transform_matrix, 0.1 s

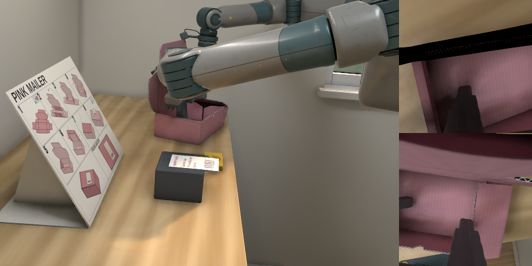R 657 -198 109, -1 3 -100, 7 -100 -3, 0. L 650 -50 15, 2 -31 -95, 6 -95 31, 0. Base. Camera 36 1199 475, 39 -87 -31, -90 -43 8
right matrix: 0.998 0.066 -0.005 0.657 0.066 -0.997 0.034 -0.198 -0.003 -0.035 -0.999 0.109; gripper: 0.000
left matrix: 0.998 0.062 0.018 0.650 0.065 -0.949 -0.307 -0.050 -0.002 0.308 -0.951 0.015; gripper: 0.000
base: 0.000 0.000 0.000

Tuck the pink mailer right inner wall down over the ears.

right matrix: 0.998 0.064 -0.019 0.661 0.066 -0.956 0.287 -0.249 0.000 -0.287 -0.958 0.130; gripper: 0.001
left matrix: 0.998 0.062 0.017 0.648 0.064 -0.950 -0.307 -0.052 -0.003 0.307 -0.952 0.005
